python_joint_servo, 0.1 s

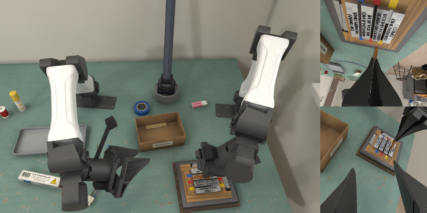R joints 15 36 76 77 31 43, 378 -49 157, -29 81 -51, 65 56 52, 65. L joints 16 11 102 53 57 -61, 385 143 90, 5 -59 -81, 99 14 -4, 3. Camera 735 34 795, -65 -5 -76, -9 100 1
right.servo_j([0.259, 0.622, 1.322, 1.348, 0.539, 0.754])
right.gripper.move(0.065)
left.servo_j([0.276, 0.184, 1.782, 0.924, 0.987, -1.059])
left.gripper.move(0.003)

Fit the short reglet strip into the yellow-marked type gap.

left.servo_j([0.237, 0.214, 1.774, 0.925, 0.948, -1.031])
left.gripper.move(0.000)
